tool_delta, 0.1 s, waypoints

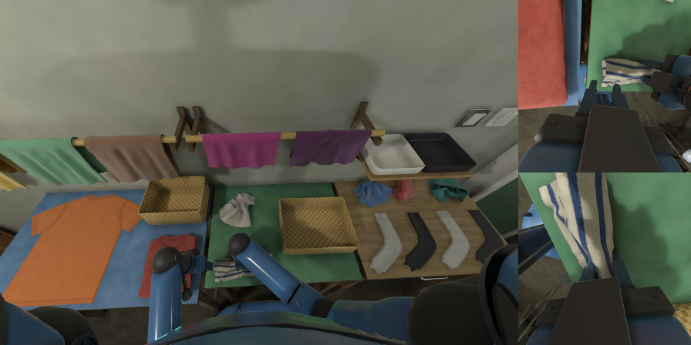R -64 885 222, 0 100 0, -8 0 100, 30. L -201 803 186, 25 96 15, 97 -26 1, 29. Base. Head -3 52. Camera 1684, 0 78 62, 100 0 0

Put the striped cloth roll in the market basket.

R500501494500500501498 L500500500500500500499 B500500500
